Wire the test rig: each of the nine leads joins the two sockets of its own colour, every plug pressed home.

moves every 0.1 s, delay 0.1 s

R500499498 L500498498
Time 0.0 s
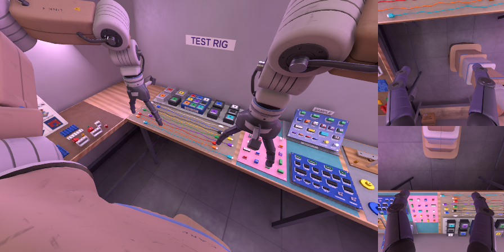C546 R542581300500600500413500549126t500426646i500574647e573505257 L457588346500600500587500450126t500575646i500426647e412507320 E530545

R500496498 L501495498e500505505
R501489498e499496503 L501489498e499503507
R501481498e500489503 L500482498e500491504
R501478497e498483502 L500478499e501482502
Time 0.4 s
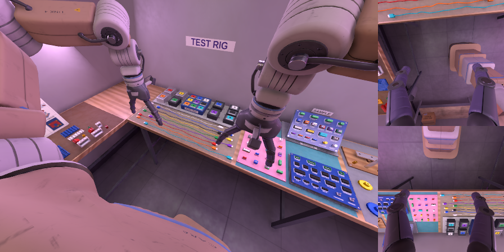C546 R542581301500600500413500549126t500426646i500574647e574506257 L457587346500600500587500450126t500575646i500426647e411510321 E530545

R501481497e498482501 L500479498e502482502
R500488498e498488501 L501486498e502488501
R500494498 L501494498
hold
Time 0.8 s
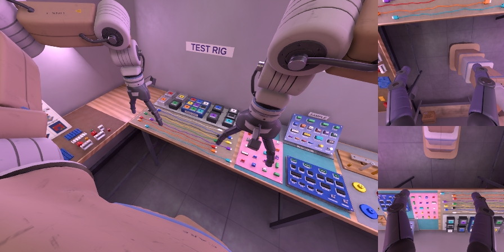C546 R542581301500600500413500549126t500426646i500574647e574506258 L457588347500600500587500450126t500575646i500426647e411510322 E530545

hold
hold
hold
R500500498501499501500
R496503501502497502500
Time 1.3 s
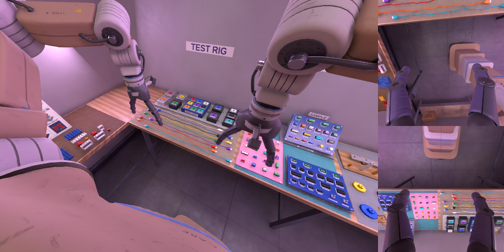C546 R542581301500600500413500549126t500426646i500574647e573506257 L457588347500600500587500450126t500575646i500426647e411510321 E530545

R490508506504495504500
R482512511506492507500e506517507
R475514515509490511500e511524509
R468514519513489514500e514531510
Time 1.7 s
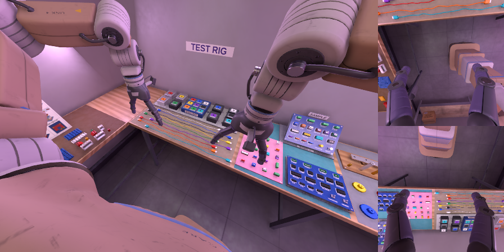C546 R535586305491599506409490540126t500426646i500574647e577513260 L457588347500600500587500450126t500575646i500426647e411510322 E530545

R462511523516489517500e516536509
R458505527519492520500e517539507
R457496531522497523500e520545504
R462486536524504525500e519554502
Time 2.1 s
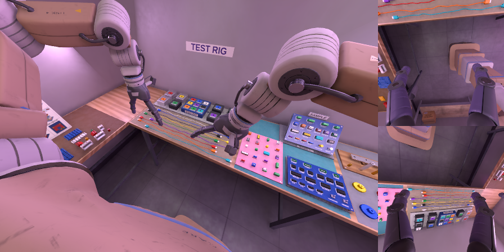C546 R517589317464589527412458521126t500426646i500574647e584529263 L457588347500600500587500450126t500575646i500426647e411510321 E530545

R476478540524512526500e519558497
R495473543523520526500e517561492
R520473543520528525500e515565486
R548481540516535522500e513567479
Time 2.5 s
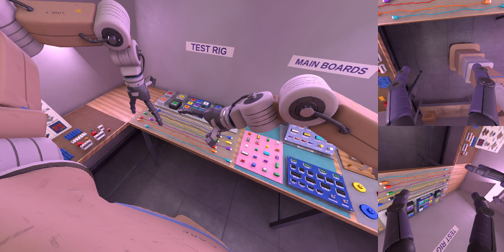C546 R509580336446557562438423518126t500426646i500574647e591555260 L457588346500600500587500450126t500575646i500426647e411510321 E530545

R575496533509542519500e509565473
R597515519501547515500e505561468
R613536500494550512500e503558463
R619554477486550510500e501553459
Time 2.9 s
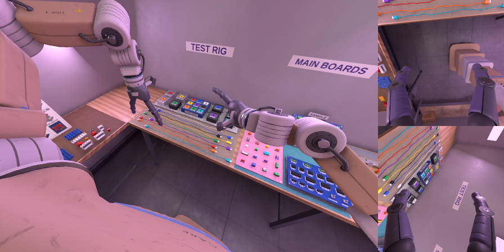C546 R545581350484542589478410538126t500426646i500574647e594581247 L457588346500600500587500450126t500575646i500426647e411510321 E530545

R614565454481547509500e500544457
R608571435477546509500e502536456
R592569421476542509500e504527458
R568560416476536509500e504520462
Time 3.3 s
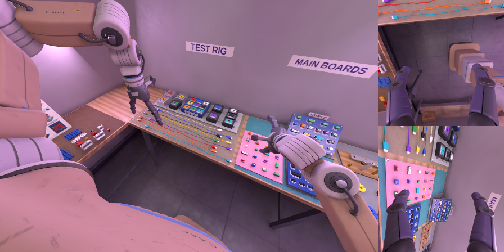C546 R594611328531568566525427563126t500426646i500574647e594599227 L457588347500600500587500450126t500575646i500426647e411510321 E530545

R550552417477531509500e502515466
R533541427481524508500e502510472
R521530439484518507500e502507478
R512519456488513505500
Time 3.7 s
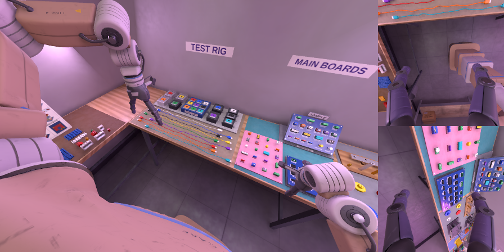C546 R614633294540588527560453565126t500426646i500574647e594605214 L457588347500600500587500450126t500575646i500426647e411510322 E530545

R507510473493508503500
R503503489
R500500496499501500500
hold
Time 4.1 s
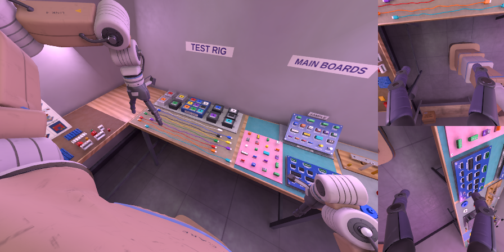C546 R616637285538591516568461562126t500426646i500574647e594605211 L457588347500600500587500450126t500575646i500426647e411510322 E530545

hold
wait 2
R501498499
R501498498
hold
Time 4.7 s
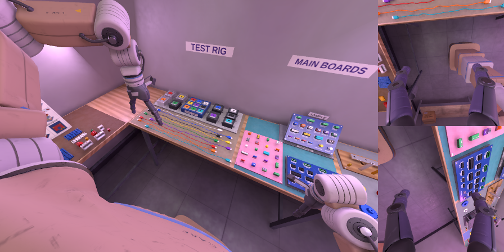C546 R616637285538591515568461562126t500426646i500574647e594605211 L457588347500600500587500450126t500575646i500426647e411510322 E530545

hold
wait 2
L501500500501499500500
L504503502502496500500
L508506503503494500500
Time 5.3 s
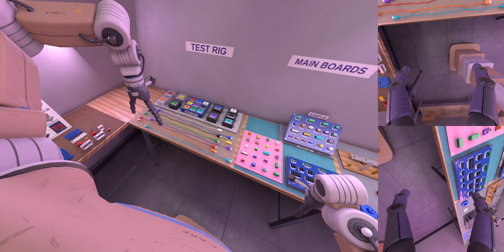C546 R616637284538591515568461562126t500426646i500574647e594605211 L457588347500600501588500452126t500575646i500426647e411510322 E530545

L512509505505491499500e507509508
L516513507506489498500
L519516508507486496500
L524518508507483494500
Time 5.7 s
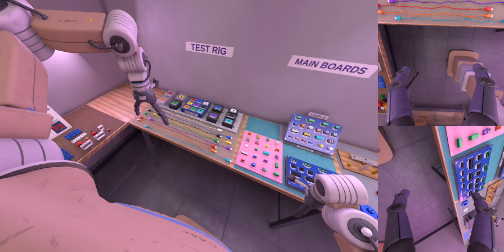C546 R616637284538591515568461562126t500426646i500574647e594605211 L463594351501600508594502465126t500575646i500426647e415514325 E530545

R500498498 L529521507507480491500e511517511
L533523506507477489500e511521512
L537524503507474486500e512524512
L541524500505471482500e513527511
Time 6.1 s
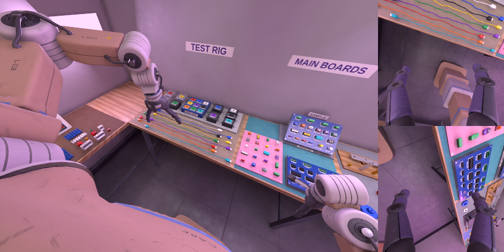C546 R616637284538591515568461562126t500426646i500574647e594605211 L474602355508598518599493492126t500575646i500426647e419519329 E530545

L544524496503469478500e513530510
L547524492500465475500e512533509
R500499499 L546521488497462472500e512537507
L545519485493460469500e510540505
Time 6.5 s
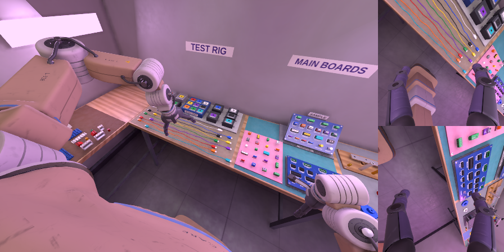C546 R616637284538591515568461562126t500426646i500574647e594605211 L496615354528591531581460544126t500575646i500426647e427536335 E530545

L541515483490459467500e509539501
L540511481486456464500e508543499
L549495488485455458500e510547495
L560473504488455452500e516551491
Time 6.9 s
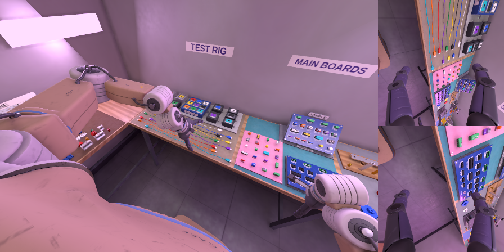C546 R616637284538591515568461562126t500426646i500574647e594605211 L513620348545580540523446581126t500575646i500426647e430549335 E530545

L552459519490452451500e518552487
L527462528487447453500e516554481
L501475529480444457500e514552477
L484491522474445459500e513545475
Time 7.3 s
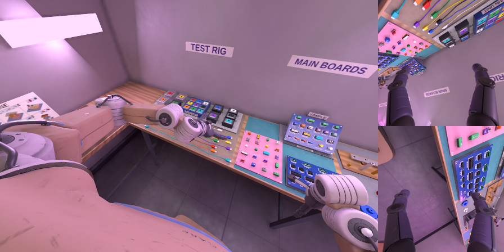C546 R616637284538591515568461562126t500426646i500574647e593605211 L533607356553553566433478571126t500575646i500426647e437572329 E530545

L476505514473449462500
L468518509472451466500
L462528504473452471500
L459534498475454477500
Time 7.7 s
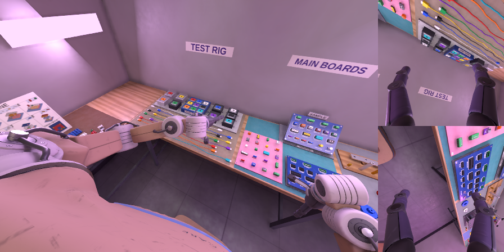C546 R616637284538591515568461562126t500426646i500574647e594605211 L520612364522564573413547486126t500575646i500426647e442594314 E530545

L459536492477457482500e503522473
L461535487479462486500
L466532484482467490500
L472527484485473493500
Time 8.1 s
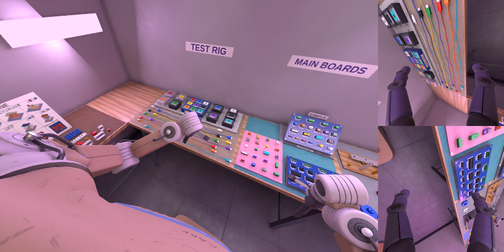C546 R616637284538591515568461562126t500426646i500574647e594605211 L503628360502584555454549426126t500575646i500426647e442603302 E530545

L478520485489479496500
L486512489493487498500
L493506494496493499500
hold
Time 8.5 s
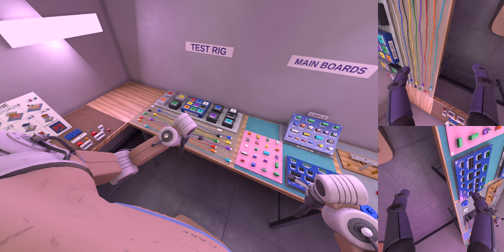C546 R616637284538591515568461562126t500426646i500574647e594605211 L495637354494591541479539411126t500575646i500426647e442605298 E530545

L499499499
hold
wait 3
L499497499
L499497498
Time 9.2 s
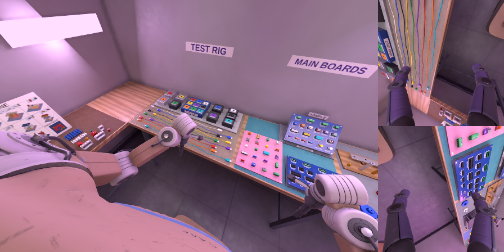C546 R616637284538591515568461562126t500426646i500574647e594605211 L494637354493591540481538410126t500575646i500426647e442605298 E530545

hold
hold
hold
B501501500
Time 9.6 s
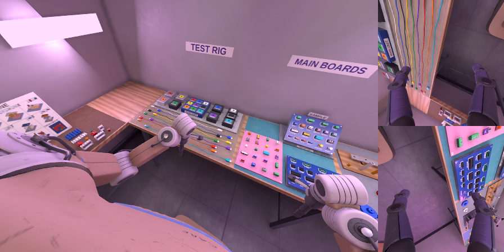C546 R616637284538591515568461562126t500426646i500574647e594605211 L494637354493591540481538410126t500575646i500426647e442605298 E530545

B503504501
B507510501
B512517502
B517522503
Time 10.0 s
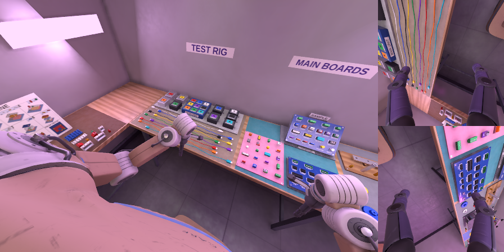C546 R616637285538591515568461562126t500426646i500574647e594605211 L494637354493591540481538410126t500575646i500426647e442605298 E530545

B521528503
B524533504
B528538505
B531543505
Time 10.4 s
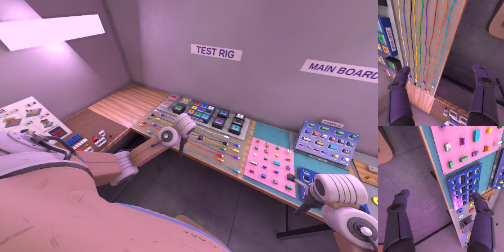C546 R616637285538591515568461562126t500426646i500574647e593605212 L494637354493591540481538410126t500575646i500426647e442605299 E530545

L499499500 B534547505
B537551506
B538552507
B540555507
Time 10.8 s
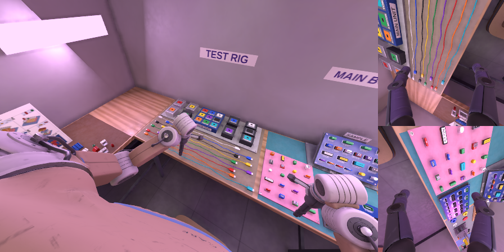C546 R616637285538591515568461562126t500426646i500574647e594605211 L494637354493591540481538410126t500575646i500426647e442605298 E530545

B542556507
B541556507
B542558507
B541557507
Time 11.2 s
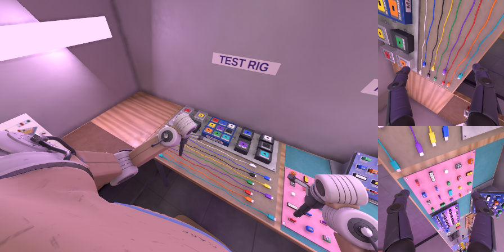C546 R616637284538591515568461562126t500426646i500574647e595605207 L494637354493591540481538410126t500575646i500426647e444605295 E530545

B541556507
B540554506
B538552506
B535548506
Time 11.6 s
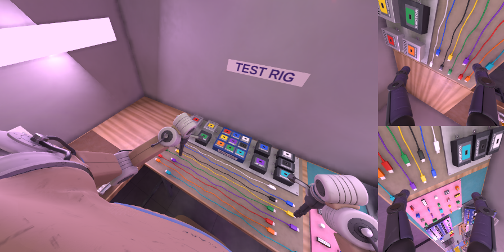C546 R616637284538591515568461563126t500426646i500574647e594605210 L494637354494591540481538410126t500575646i500426647e442605298 E530545

B533545506
B530541505
B526536504
B523532504
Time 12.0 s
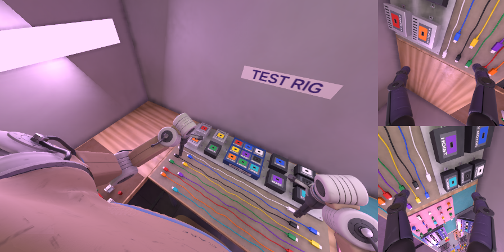C546 R616637284538591515568461562126t500426646i500574647e594605210 L494637353494591540481538410126t500575646i500426647e442605298 E530545

B519525503
B515519502
B511514502
B506509501
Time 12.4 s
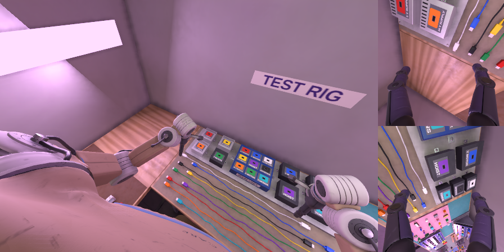C546 R616637284538591515568461562126t500426646i500574647e594605210 L494637353494591540481538410126t500575646i500426647e442605298 E530545

hold
hold
hold
hold
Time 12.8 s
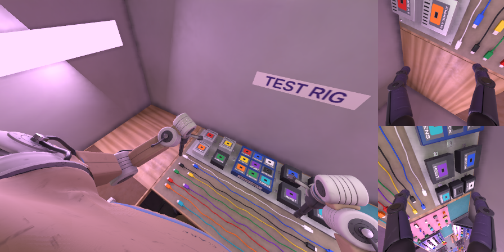C546 R616637284538591515568461562126t500426646i500574647e594605211 L494637354494591540481538410126t500575646i500426647e442605298 E530545

hold
hold
hold
hold
E494501
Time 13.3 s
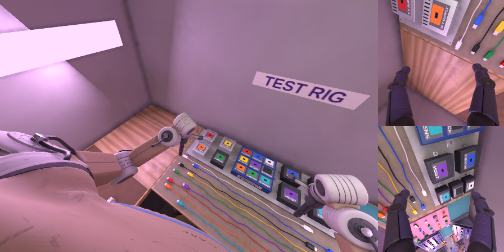C546 R616637284538591515568461562126t500426646i500574647e594605211 L494637354494591540481538410126t500575646i500426647e442605298 E530545

E473502
E442505
E414508
E401509
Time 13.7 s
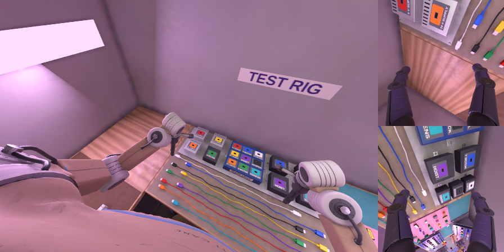C547 R603637306535591522554461574126t500426646i500574647e595605229 L470636350486591538499538408126t500575646i500426647e429605285 E519546

E410508
E438506
hold
hold
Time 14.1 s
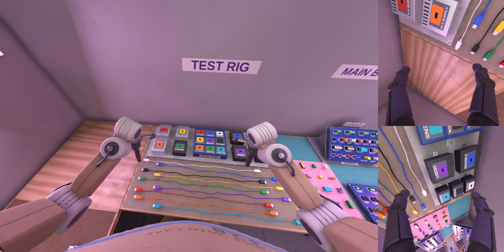C549 R575636332526591531530461587126t500426646i500574647e590604257 L435636335475591532526538411126t500575646i500426647e416604261 E502548

hold
hold
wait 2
R504499493500499498500t500503500i500497500 L504499494500501502500t500497500i500504500
R509501486500498496500t500512500i500488500 L508500488500502504500t500488500i500512500
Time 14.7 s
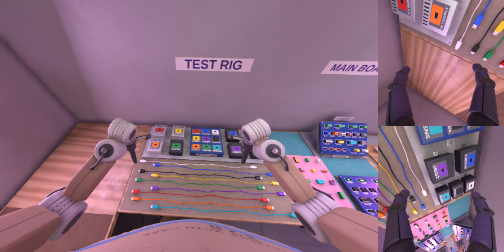C549 R573636334526591532527461588126t500426646i500574647e591604259 L432636333474591531528538412126t500574646i500426647e414604259 E500548

R516506477499498494500 L511504481500504505500t500488500i500512500
R521512470497498493500t500510500i500489500 L511509477500506505500t500490500i500511500
R524519466494500492500t500507500i500490500 L508513476500509504500t500493500i500511500
R524523467492502493500t500506500i500489500 L505516478500510502500t500494500i500511500
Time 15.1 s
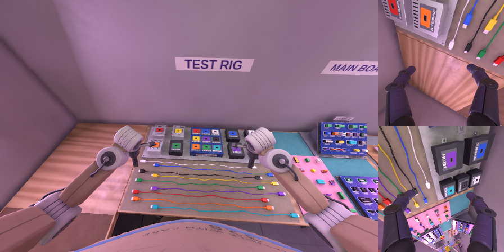C549 R580640323533589530521462590105t500439646i500560647e600604251 L436639325470589534519540410105t500561646i500440647e409604256 E500548

R523524466490502494500t500505500i500489500 L503519477499510501500t500495500i500511500
R519523466490501494500t500506500i500489500 L502519476497509501500t500494500i500511500
R513520465489499495500t500507500i500489500 L502519472492507502500t500493500i500511500
R506517464489497497500t500508500i500489500 L501519469488505503500t500492500i500511500
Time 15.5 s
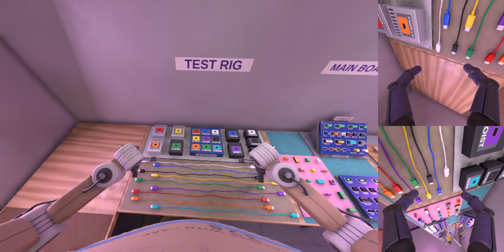C549 R590651309543589517519473594084t500446647i500547647e605604242 L438647315472589535504538407084t500554646i500453647e406605248 E500548

R501515463488495498500t500508500i500489500 L500519467485504503500t500492500i500512500
R499515462488494497500t500508500i500488500 L500520465483503504500t500492500i500512500
R499513464488494498500t500508500i500488500 L500519466484503504500t500492500i500512500
R499512467489495498500t500507500i500487500 L499517469485503504500t500492500i500512500
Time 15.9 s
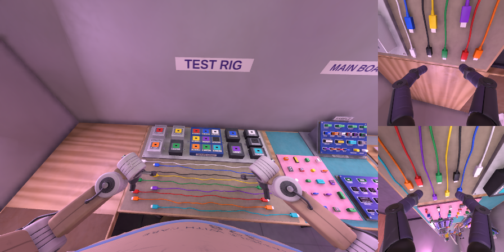C549 R591657295545589506512487598064t500455647i500536647e605605237 L438655302470594518498519402063t500545646i500465647e409608243 E500548

R498509475492496499500t500511500i500488500 L500513477488502503500t500489500i500511500
R499505484495498499500t500512500i500494500 L500508485492501502500t500488500i500506500
R499502492t500512499i500495499 L500503492t500487500i500505500
R499500497499500500500t500512499 Li500502499
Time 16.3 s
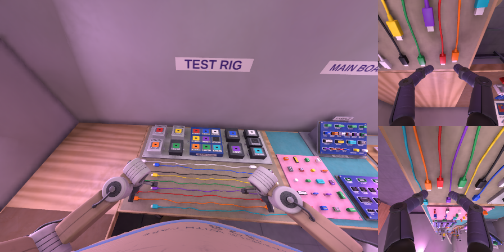C549 R590662284547588498506499600039t500467647i500523647e605605232 L438662292466594503494501400039t500533647i500478647e413609240 E500548

Rt500510497i500482494 L499499499t500489497i500518494
R500498499t500504500i500499500 Lt500495500i500501500
Rt500510497i500486495 Lt500489496i500514495
Rt500500502i500508503 Lt500500501i500492502
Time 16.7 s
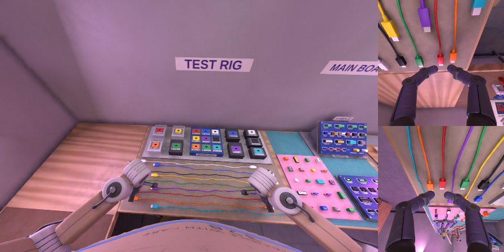C549 R590662283547588497506500600018t500479645i500514645e605605232 L438662291466594502494500400017t500520645i500486645e413609240 E500548

Rt500499501 Lt500502501
Ri500509503
hold
hold
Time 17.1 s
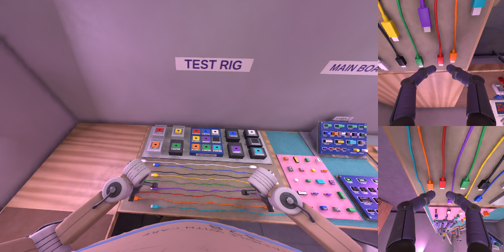C549 R590662283547588497506500600022t500480646i500519647e605605232 L438662291466594502494500400022t500520646i500482646e413609240 E500548

R499499500
R498499500
hold
hold
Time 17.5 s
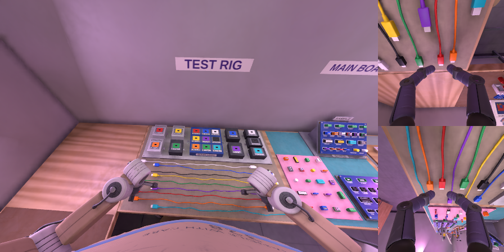C549 R590662283547588497506500600024t500479646i500520647e605605232 L438662291466594502494500400024t500520646i500480646e413609240 E500548

hold
R500501499 L498502500
R499505499500499500500 L496505500
R498509500 L493509500
R498512500 L491512501
